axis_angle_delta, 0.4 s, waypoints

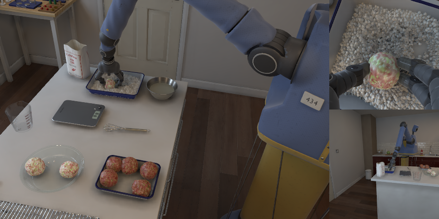R 54 -1028 946, -25 -22 -94, -64 77 -1, 44, tips 0 -34 176, 15 31 178, -15 34 178. Base. Camera 1088 -60 1890, -67 -40 -62, -55 83 6

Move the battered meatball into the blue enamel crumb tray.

position: -1.6 0.0 0.0; rotation: 0.64 -0.77 0.02 22.6; gripper: 2.9; thumb: 0.0 0.4 0.0; index: 0.0 -0.2 0.0; middle: 0.0 -0.3 -0.1
base: 0.0 0.0 0.0
